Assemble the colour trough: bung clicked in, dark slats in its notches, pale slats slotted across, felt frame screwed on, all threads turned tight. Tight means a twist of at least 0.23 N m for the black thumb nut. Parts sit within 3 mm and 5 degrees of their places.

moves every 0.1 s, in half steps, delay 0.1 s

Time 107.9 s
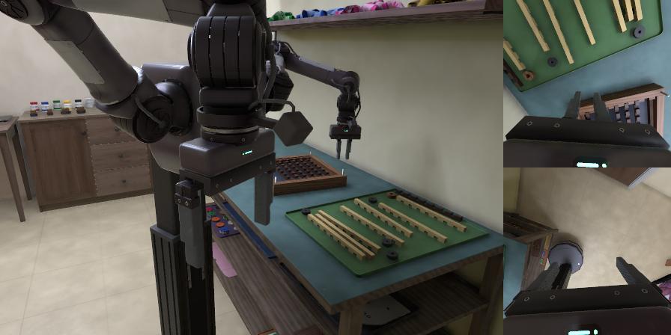C520 R495559344500600500437500422110e428482377 L591608580500600500400500505023e521514586

L593480482500482500500e590486478
L602496479500478500500e596508478
L602498481500476500500e596510470
L600498481500476500500e597510460
L592498480500476498500e589526462
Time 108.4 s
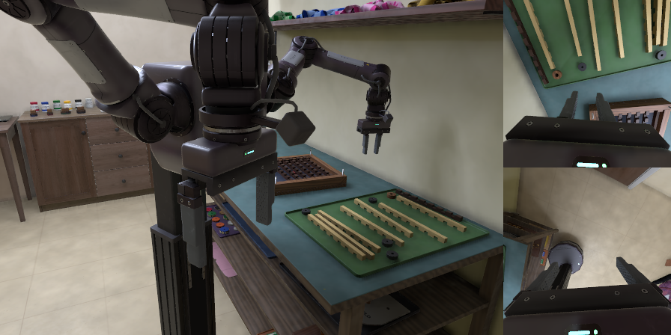C520 R496559344500600500437500422110e428482377 L615604575499600500401499488034e544510579

L565498484500482498500e562534474
L541498491500490498500e541534485
L530498494500492498500
L528496494500492498500
L528496494500494500500e531526480
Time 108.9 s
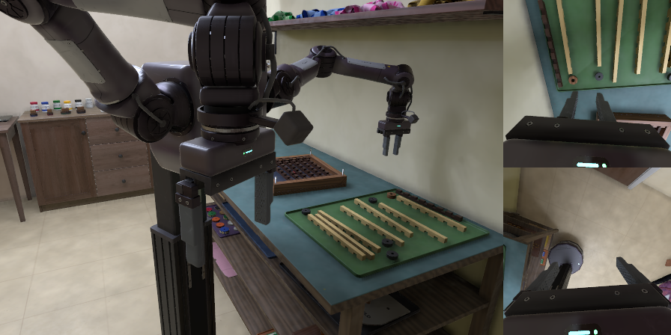C520 R495559344500600500437500422110e427482377 L633604571500600500404500473034e560518572

L528498494500494500500e534514474
L526500494500492500500e530502472
L526498494500492498500
L528496494500492498500
L527496492500492500500
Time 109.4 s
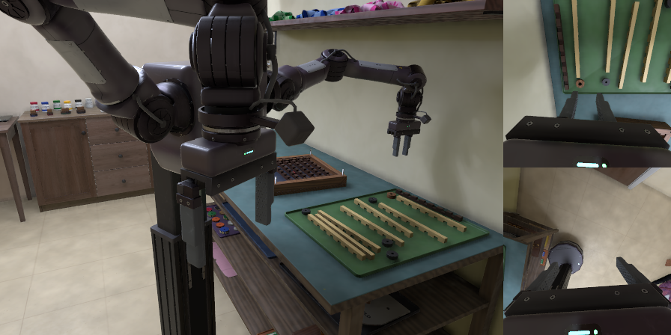C520 R496559344500600500437500422110e427482377 L643604569500600500406500466034e569521566

R496500500 L527498492500492500500
L529498492500492498500e531486454
L535498492500492498500e536490444
L551496489500490498500e547504423
L565498486500490498500e552526409
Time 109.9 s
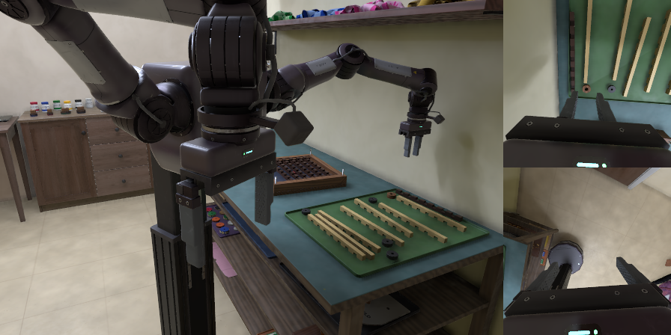C520 R495559344500600500437500422110e427482377 L653604567500600500409500458034e578517553

L557498486500494500500e541536429
L541498491e523530455
L518496497
hold
L494496502
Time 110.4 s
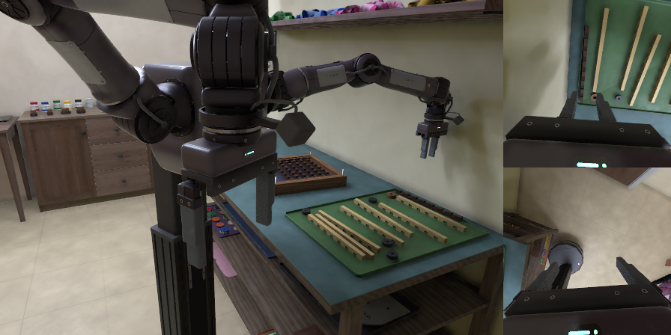C520 R496559344500600500437500422110e427482377 L665604564500600500411499455034e586523538

hold
hold
hold
L496498498
L496498498
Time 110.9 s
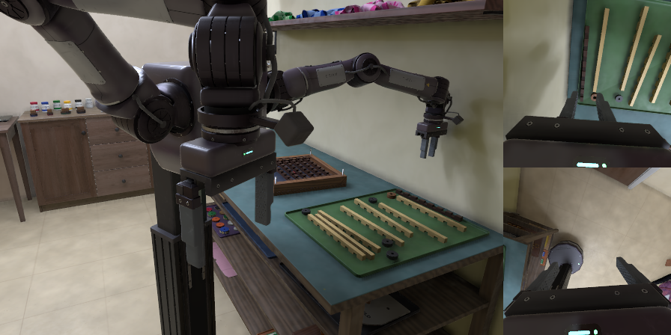C520 R496559344500600500437500422110e427482377 L665604564500600500411500455034e586523538

hold
hold
hold
hold
R496506500 L496502498
R496518500e508516499 L494514498e502520494
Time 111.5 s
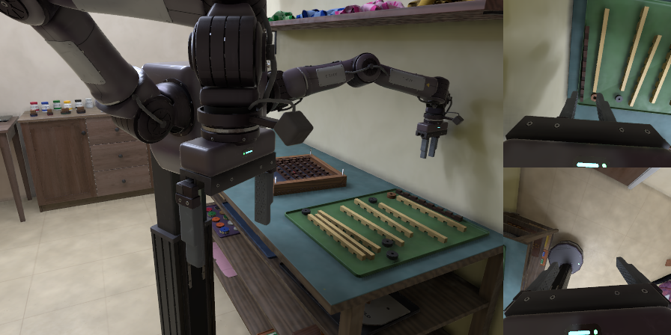C520 R495559344500600500437500422110e427482377 L665604564500600499411500455034e586523538

R496530500e508532501 L494528500e502536496
R496540500e508542499 L496540502e502546496
R498548500e506544496 L496546500e502550496
R496552500e506544494 L496548500e502550496
R496546500e506542496 L496542500e502546496
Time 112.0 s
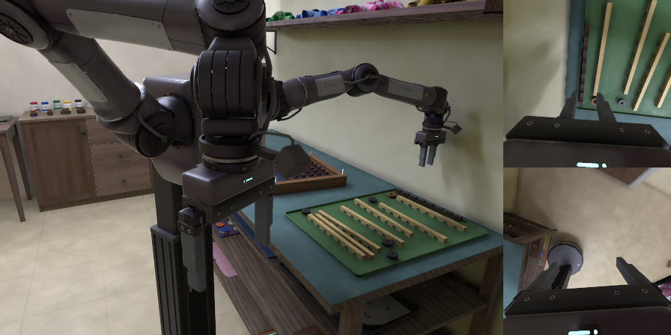C520 R495569344500600500437500422110e427491377 L665613564500600499411500455034e586532538

R496540500e506540498 L494538500e502544496
R496538500e506540498 L494536500e502544496
R496538500e506538498 L496536500e502544494
R496534500e508536501 L496532500e502540494
R496538500e508538501 L496534498e502540496
